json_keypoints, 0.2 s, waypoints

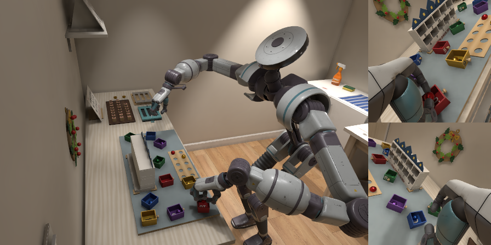R 659 -330 152, 12 7 -99, 85 50 14, 18, tips 24 32 133, 25 85 135, 9 55 92. L 608 309 52, 2 -1 -100, -87 49 -2, 7, tips 24 -38 133, 27 -74 136, 9 -56 79. Base. Camera 972 1013 909, -29 -81 -51, -95 31 5
{"right": {"points": [644.5, -338.8, 270.9, 643.2, -339.6, 149.5, 675.4, -320.6, 154.8], "thumb": [23.9, 31.6, 133.5], "index": [25.3, 84.9, 135.4], "middle": [8.7, 54.7, 92.4]}, "left": {"points": [605.9, 310.9, 172.4, 596.6, 315.7, 52.2, 619.8, 302.7, 52.8], "thumb": [23.9, -38.1, 133.2], "index": [26.6, -74.0, 135.5], "middle": [8.8, -56.3, 78.8]}, "base": [0.0, 0.0, 0.000]}

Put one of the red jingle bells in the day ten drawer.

{"right": {"points": [644.4, -338.7, 271.0, 643.1, -339.5, 149.5, 675.2, -320.6, 154.9], "thumb": [23.9, 31.8, 133.4], "index": [25.9, 84.6, 134.7], "middle": [8.7, 54.7, 92.5]}, "left": {"points": [605.9, 310.8, 168.9, 599.5, 314.1, 48.7, 616.9, 304.2, 49.2], "thumb": [24.4, -40.1, 132.7], "index": [27.1, -72.0, 135.0], "middle": [8.9, -56.4, 78.8]}, "base": [0.0, 0.1, 0.000]}
